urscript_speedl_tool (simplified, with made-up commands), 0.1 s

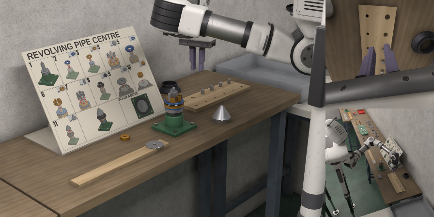R 105 535 1724, 0 100 0, -89 0 46, 18. Base. Camera 1524, -1 37 93, 100 2 0

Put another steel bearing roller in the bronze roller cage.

speedl(in_tool([-0.142, 0.022, 0.124, 0.01, 0.01, 0.69]), a=5)
rq_move(214)
set_base([0.000, 0.000, 0.00])
